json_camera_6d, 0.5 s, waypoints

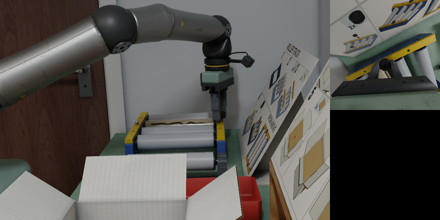R 146 12 1367, 6 98 21, -47 22 -85, 30. Camera 400, -6 -98 -21
{"arm": {"position": [0.146, 0.012, 1.367], "rotation": [0.878, 0.051, -0.475, -0.474, 0.216, -0.854], "gripper": 0.030}}

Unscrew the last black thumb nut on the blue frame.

{"arm": {"position": [0.147, 0.009, 1.365], "rotation": [0.998, -0.062, 0.011, 0.024, 0.212, -0.977], "gripper": 0.000}}
